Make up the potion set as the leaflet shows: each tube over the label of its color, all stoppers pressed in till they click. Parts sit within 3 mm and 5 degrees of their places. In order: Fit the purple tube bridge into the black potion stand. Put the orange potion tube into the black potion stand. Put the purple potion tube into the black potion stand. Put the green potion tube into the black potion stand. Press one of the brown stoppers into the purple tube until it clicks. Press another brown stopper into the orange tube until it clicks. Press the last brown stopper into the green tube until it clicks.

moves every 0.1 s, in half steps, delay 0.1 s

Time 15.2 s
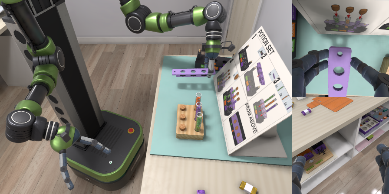C544 R446653333560562449435500424126t500425646i512574647m488574647e393619434 L559649443500600500484500401036t500526645i512473646m488472646e484611494

L542460629500510500500
L552464626502512501500
L563470622502512501500
L579484608502512501500
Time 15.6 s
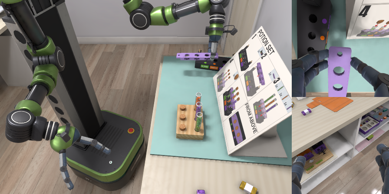C544 R446653333560562449435500424126t500425646i512574647m488574647e393619434 L566643464500600499478499403036t500526645i512473646m488472646e488610500

L596494594502512501500
L606508570502512501500
L608516553500510500500
L592516536501508498500
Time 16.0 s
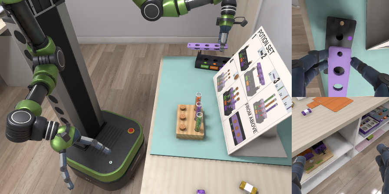C544 R446653333560562449435500424126t500425646i512574647m488574647e393619434 L581643478499600500471500404036t500526645i512473646m488472646e500602505

L570512525501506498500
L541506512
L520502506
hold
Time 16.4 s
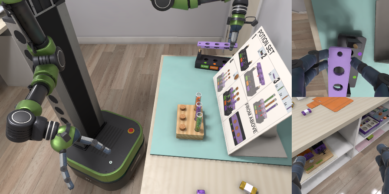C544 R446653333560562449435500424126t500425646i512574647m488574647e393619434 L593645482499600500468500405036t500526645i512473646m488472646e512591506

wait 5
L496498498
hold
hold
L494500481502502501500
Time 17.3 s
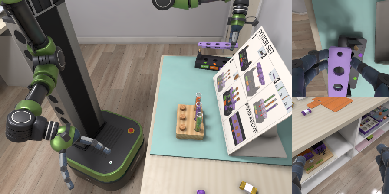C544 R446653333560562449435500424126t500425646i512574647m488574647e393619434 L593645482500600500468500405036t500526645i512473646m488472646e513591506

L490504463505506503500
L486506452506506505500
L486506452506506505500
L490510468504504505500
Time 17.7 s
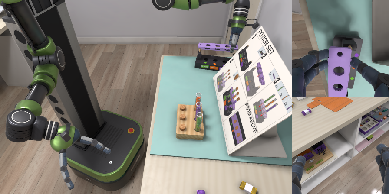C544 R446653334560562449435500424126t500425646i512574647m488574647e393619434 L592646478498600502466501406036t500526645i512473646m488472646e513590504

L493514483
L496518495
L498518499
L498518499
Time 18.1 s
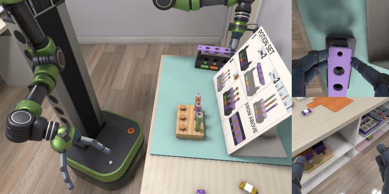C544 R446653333560562449435500424126t500425646i512574647m488574647e393619434 L591648474496600504464503407036t500526645i512473646m488472646e514589501

L498518499
L498518499
L498520499
hold
